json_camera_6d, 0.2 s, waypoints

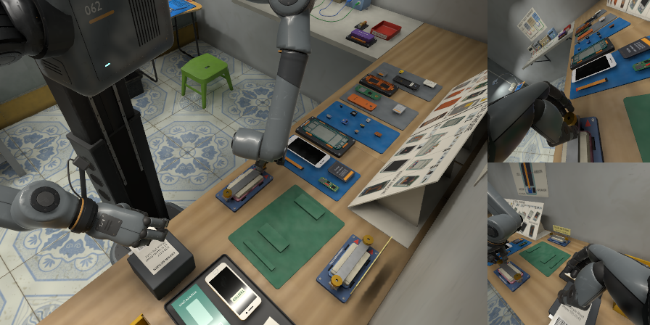R -200 127 708, 26 16 95, 88 37 -30, 34, tips 17 21 123, 26 72 124, 6 72 125, -13 40 67. L 58 5 1016, 0 64 77, -31 73 -61, 27, tips 16 -25 123, 25 -68 125, 6 -69 125, -14 -43 57. Base. Camera 819, 2 -66 -75
{"right": {"position": [-0.200, 0.127, 0.708], "rotation": [0.400, -0.915, 0.049, 0.879, 0.368, -0.303], "gripper": 0.034, "thumb": [0.017, 0.021, 0.123], "index": [0.026, 0.072, 0.124], "middle": [0.006, 0.072, 0.125], "ring": [-0.013, 0.040, 0.067]}, "left": {"position": [0.058, 0.005, 1.016], "rotation": [0.950, 0.242, -0.198, -0.312, 0.731, -0.607], "gripper": 0.027, "thumb": [0.016, -0.025, 0.123], "index": [0.025, -0.068, 0.125], "middle": [0.006, -0.069, 0.125], "ring": [-0.014, -0.043, 0.057]}, "base": [0.000, 0.000, 0.000]}

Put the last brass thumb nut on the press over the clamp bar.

{"right": {"position": [-0.199, 0.127, 0.708], "rotation": [0.400, -0.915, 0.049, 0.879, 0.368, -0.302], "gripper": 0.035, "thumb": [0.016, 0.021, 0.123], "index": [0.025, 0.072, 0.124], "middle": [0.006, 0.072, 0.124], "ring": [-0.013, 0.040, 0.067]}, "left": {"position": [0.060, 0.004, 1.017], "rotation": [0.989, -0.100, 0.106, 0.144, 0.766, -0.627], "gripper": 0.032, "thumb": [0.017, -0.023, 0.123], "index": [0.026, -0.072, 0.124], "middle": [0.006, -0.071, 0.124], "ring": [-0.014, -0.042, 0.061]}, "base": [0.000, 0.000, 0.000]}
